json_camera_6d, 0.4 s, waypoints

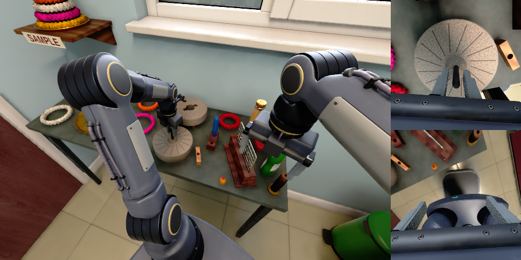R 171 74 398, 0 67 74, 79 46 -41, 110. L -109 9 763, 0 67 75, 79 46 -41, 26. Base. Camera 689, 0 -67 -74
{"right": {"position": [0.171, 0.074, 0.398], "rotation": [0.616, -0.583, 0.529, 0.787, 0.456, -0.414], "gripper": 0.110}, "left": {"position": [-0.109, 0.009, 0.763], "rotation": [0.616, -0.586, 0.527, 0.788, 0.460, -0.409], "gripper": 0.026}, "base": [0.000, 0.000, 0.000]}

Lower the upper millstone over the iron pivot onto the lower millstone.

{"right": {"position": [0.171, 0.074, 0.398], "rotation": [0.616, -0.583, 0.529, 0.787, 0.456, -0.414], "gripper": 0.110}, "left": {"position": [-0.109, -0.051, 0.697], "rotation": [0.615, -0.585, 0.528, 0.788, 0.460, -0.409], "gripper": 0.026}, "base": [0.000, 0.000, 0.000]}
